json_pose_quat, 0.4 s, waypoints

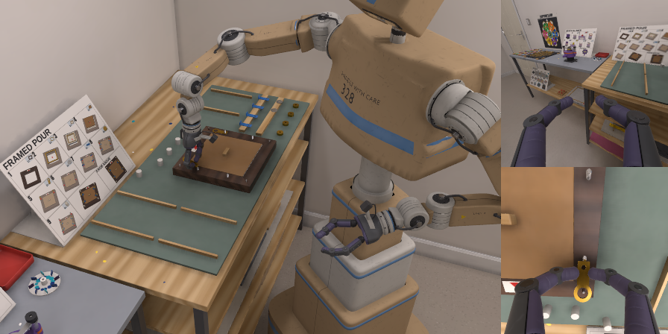R 427 -416 859, 0 -1 -100, 76 65 0, 12, tips 0 -16 131, 0 13 131. L 331 179 969, 91 -33 -27, -34 -94 0, 34, tips 0 25 146, 0 -25 146. Base. Camera 968 905 1937, -40 -69 -61, -87 50 1
{"right": {"position": [0.427, -0.416, 0.859], "rotation": [0.003, 0.421, 0.907, -0.002], "gripper": 0.012, "thumb": [0.000, -0.016, 0.131], "index": [0.000, 0.013, 0.131]}, "left": {"position": [0.331, 0.179, 0.969], "rotation": [0.105, 0.784, -0.137, 0.596], "gripper": 0.034, "thumb": [0.000, 0.025, 0.146], "index": [0.000, -0.025, 0.146]}, "base": [0.000, 0.000, 0.000]}

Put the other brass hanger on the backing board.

{"right": {"position": [0.423, -0.410, 0.855], "rotation": [0.002, 0.425, 0.905, -0.002], "gripper": 0.000, "thumb": [0.000, -0.009, 0.127], "index": [0.000, 0.002, 0.125]}, "left": {"gripper": 0.035}, "base": [0.001, 0.000, -0.001]}
